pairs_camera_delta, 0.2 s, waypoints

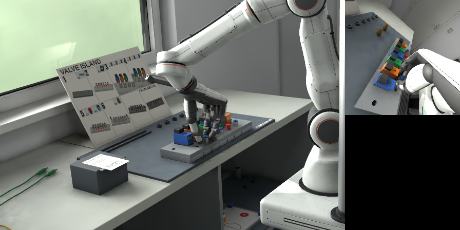R 101 64 1809, 11 96 27, 68 -27 68, 20, tips 21 44 177, 34 86 178, 9 86 177, -14 60 83, -31 58 74. Base. Camera 656, -8 -95 -29

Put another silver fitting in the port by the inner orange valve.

position x=+0 y=+0 z=+1 rotation rx=+0.0 ry=-0.1 rz=+0.0 grip=+2 thumb thumb_x=+0 thumb_y=+1 thumb_z=+0 index index_x=+0 index_y=+1 index_z=+0 middle middle_x=+0 middle_y=+4 middle_z=+1 ring ring_x=+0 ring_y=-3 ring_z=+8 little little_x=+1 little_y=-2 little_z=+6 | base forward=+0 left=+0 turn_left=+0.0
